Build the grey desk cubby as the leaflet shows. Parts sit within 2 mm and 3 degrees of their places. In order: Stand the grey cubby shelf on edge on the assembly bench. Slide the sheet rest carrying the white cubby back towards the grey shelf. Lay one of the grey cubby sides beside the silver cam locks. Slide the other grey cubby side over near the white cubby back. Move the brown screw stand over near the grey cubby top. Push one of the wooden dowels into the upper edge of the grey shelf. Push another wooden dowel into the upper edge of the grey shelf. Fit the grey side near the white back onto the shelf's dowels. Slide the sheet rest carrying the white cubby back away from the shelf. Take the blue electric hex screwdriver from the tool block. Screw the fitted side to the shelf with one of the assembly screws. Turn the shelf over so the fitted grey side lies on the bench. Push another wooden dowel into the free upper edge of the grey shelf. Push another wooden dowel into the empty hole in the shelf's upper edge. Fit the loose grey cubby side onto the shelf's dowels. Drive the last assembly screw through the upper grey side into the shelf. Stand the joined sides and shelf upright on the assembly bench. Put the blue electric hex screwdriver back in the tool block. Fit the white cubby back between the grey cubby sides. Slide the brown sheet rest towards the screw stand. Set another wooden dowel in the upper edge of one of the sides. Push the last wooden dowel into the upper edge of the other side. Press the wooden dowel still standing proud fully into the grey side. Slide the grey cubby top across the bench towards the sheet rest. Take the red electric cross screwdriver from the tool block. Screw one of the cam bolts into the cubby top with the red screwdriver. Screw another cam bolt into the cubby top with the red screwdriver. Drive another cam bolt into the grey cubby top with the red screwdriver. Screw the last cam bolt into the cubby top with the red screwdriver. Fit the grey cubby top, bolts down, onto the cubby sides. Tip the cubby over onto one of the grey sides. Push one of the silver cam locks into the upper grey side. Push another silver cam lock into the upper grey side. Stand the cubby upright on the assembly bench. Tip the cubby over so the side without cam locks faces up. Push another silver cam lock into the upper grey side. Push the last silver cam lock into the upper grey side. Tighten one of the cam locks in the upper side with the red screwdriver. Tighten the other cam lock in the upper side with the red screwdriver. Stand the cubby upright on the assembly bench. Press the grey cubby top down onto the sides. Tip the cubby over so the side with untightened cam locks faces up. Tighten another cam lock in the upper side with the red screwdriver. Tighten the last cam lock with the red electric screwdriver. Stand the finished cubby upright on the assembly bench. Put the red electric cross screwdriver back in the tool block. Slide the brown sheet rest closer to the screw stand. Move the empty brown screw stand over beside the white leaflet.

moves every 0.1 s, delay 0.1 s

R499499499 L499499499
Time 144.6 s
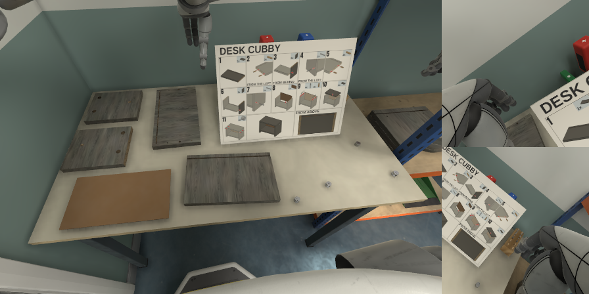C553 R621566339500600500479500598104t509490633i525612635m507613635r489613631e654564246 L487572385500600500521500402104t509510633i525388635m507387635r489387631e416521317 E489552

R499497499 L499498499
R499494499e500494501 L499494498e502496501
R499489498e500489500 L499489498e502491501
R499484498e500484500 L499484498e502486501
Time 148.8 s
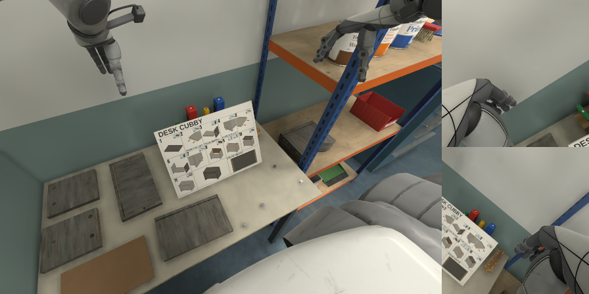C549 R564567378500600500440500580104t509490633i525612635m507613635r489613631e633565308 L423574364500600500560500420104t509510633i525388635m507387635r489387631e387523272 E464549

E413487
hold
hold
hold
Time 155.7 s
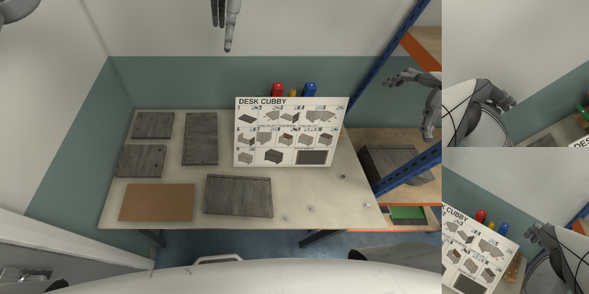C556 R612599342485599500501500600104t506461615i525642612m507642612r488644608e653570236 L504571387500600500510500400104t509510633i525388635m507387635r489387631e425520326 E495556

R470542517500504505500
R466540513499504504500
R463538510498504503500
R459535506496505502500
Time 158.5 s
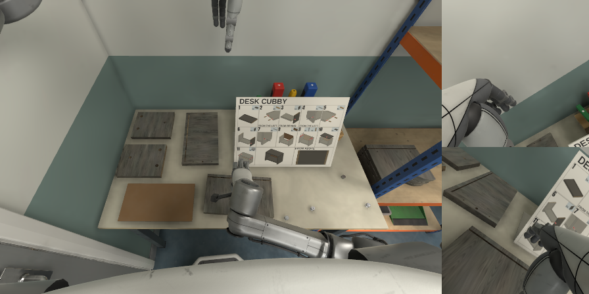C556 R515682324500600498507502600104t506461615i525642612m507642612r488644608e592640259 L505571387500600500510500400104t509510633i525388635m507387635r489387631e427520326 E495556

hold
hold
R499499498
hold
hold
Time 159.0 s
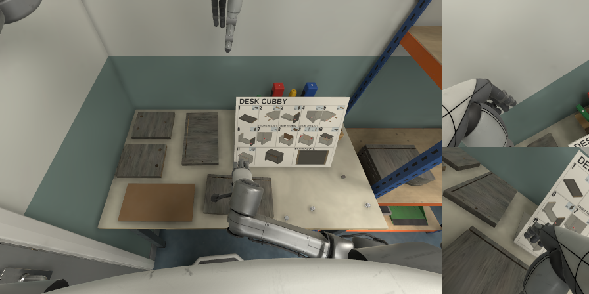C556 R515682324500600498506502600104t506461615i525642612m507642612r488644608e592640259 L505571387500600500510500400104t509510633i525388635m507387635r489387631e427520326 E495556

hold
R500510499
R501521498500499500500e503499500
R501524497e503499499
R501519498e501500499
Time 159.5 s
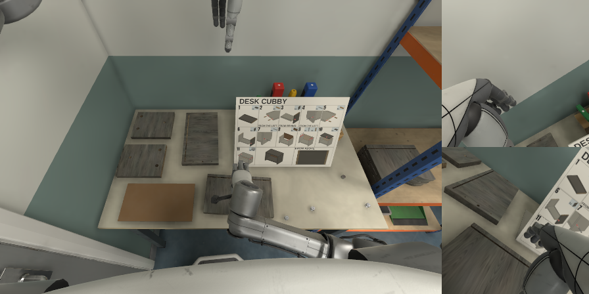C556 R515686323500600498506502600104t506461615i525642612m507642612r488644608e592640259 L505571387500600500510500400104t509510633i525388635m507387635r489387631e427520326 E495556

R500515498501500500500e499501499
R500513498
R499512498
R499511499
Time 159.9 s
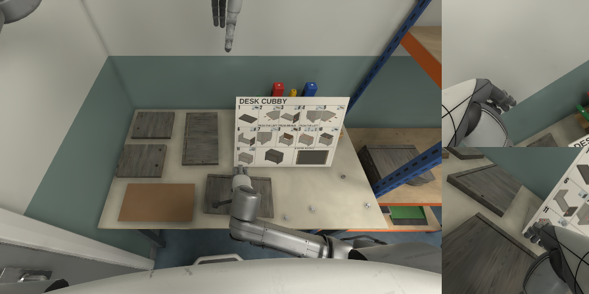C556 R515693323500600499506501600104t506461615i525642612m507642612r488644608e593640258 L505571387500600500510500400104t509510633i525388635m507387635r489387631e426520326 E495556

R500506499
R500502499
hold
hold
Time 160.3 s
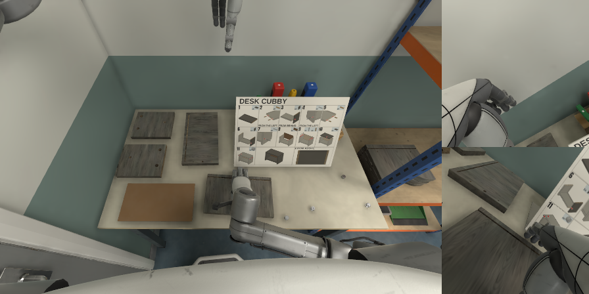C556 R515696323500600499506501600104t506461615i525642612m507642612r488644608e592640257 L505571387500600500510500400104t509510633i525388635m507387635r489387631e427520326 E495556

Ri500498502m500499502r500498502
Ri500494505m500495505r500494506
Ri500491508m500492508r500491508
Ri500495505m500492507r500490509
Ri500501500r500495504
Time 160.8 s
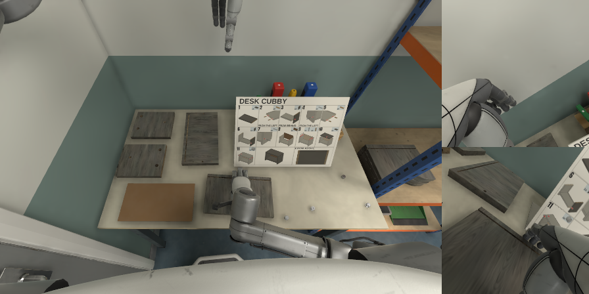C556 R515696323500600499506501600104t506461615i525638616m507638617r489638613e592640257 L505571387500600500510500400104t509510633i525388635m507387635r489387631e426520326 E495556

Rt499505504i500498501m500500499r500501500
Rt499512508i500494502m500500498r500499500
Rt498514509i500492504m500497500r500497501
Rt499508505i500496502m500497501
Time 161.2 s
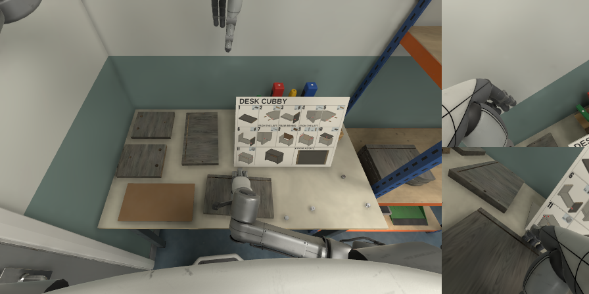C556 R515696323500600498506502600104t506462616i525635618m507636618r488635616e592640257 L505571387500600500510500400104t509510633i525388635m507387635r489387631e426520326 E495556

Rt499503502i500499501m500498501r500498501
Rt499502501m500499500r500499501
Rt499502501
R500500499t499503502i500497502m500497502
Rt499503502
R500501499t499503502r500498501
R500502497t499503502m500497502
R500502485500499500500t499505504i500497502m500498501
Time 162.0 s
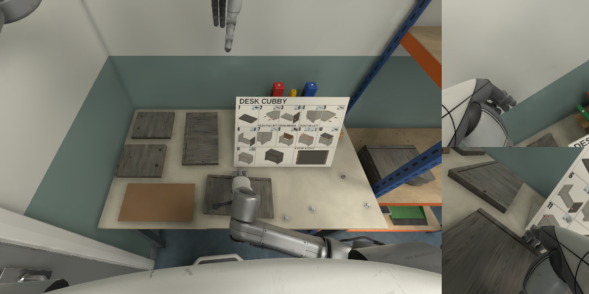C556 R515696323500600498506502600104t506462615i525635619m507634620r489635617e592640257 L505571387500600500510500400104t509510633i525388635m507387635r489387631e426520326 E495556

R500502471500497500500t499506504i500496502
R500502463500496500500t499505504r500499500e510498481
R501502463501497500500t499504503i500497502m500498501e510498482
R501502470501497500500e507498485
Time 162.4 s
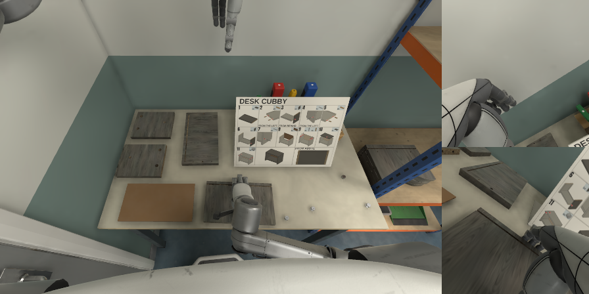C556 R516696314500600498502502600104t506462616i525635619m507635620r488635616e595640252 L505571387500600500510500400104t509510633i525388635m507387635r489387631e427520326 E495556

R501502475e505499486
R500502481500498500500
R500502483
R500502489
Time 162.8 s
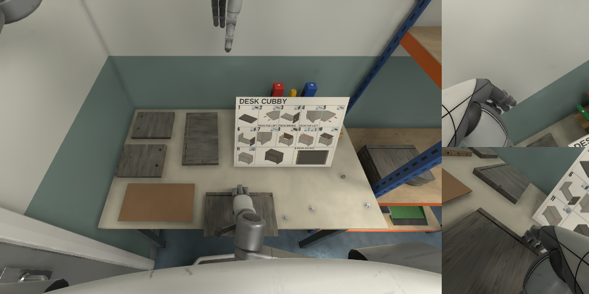C556 R516697305500600498499502600104t506462615i525635619m507635620r488635616e597639246 L505571387500600500510500400104t509510633i525388635m507387635r489387631e426520327 E495556

hold
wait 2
R500501498t500504502i500498501r500500501
R500499498t500501501i500499500m500499500r500500501
R500497498t500499500i500501500m500501500r500500499
